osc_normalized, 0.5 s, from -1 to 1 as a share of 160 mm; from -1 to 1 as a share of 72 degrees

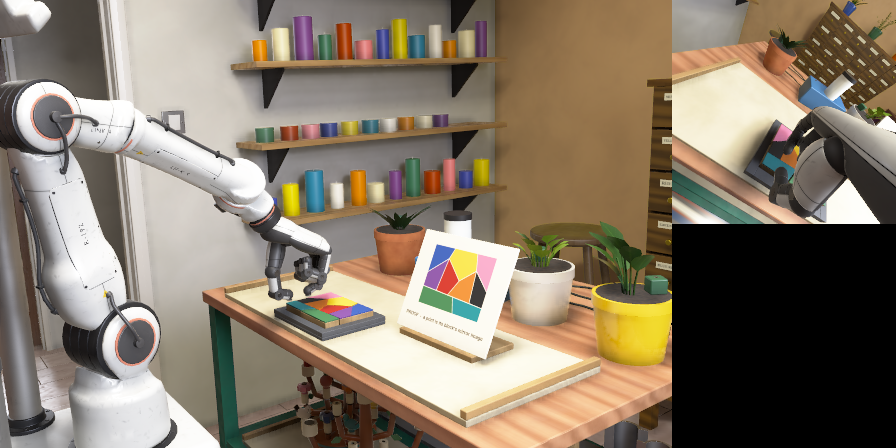R 478 127 56, 1 1 -100, 100 3 1, 14, tips 24 41 155, 25 90 157, 9 63 91, -14 59 81, -32 58 74. Base. Camera -204 -1054 483, 54 82 -20, 83 -56 -4

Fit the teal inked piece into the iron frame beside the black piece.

[0.078, -0.406, 0.525, 0.000, 0.000, 0.000, 0.74, 0.000, 0.007, 0.000, 0.000, 0.000, 0.000, 0.000, -0.006, 0.052, 0.001, -0.009, 0.052, 0.002, -0.001, 0.029, 0.000, 0.000, 0.000]
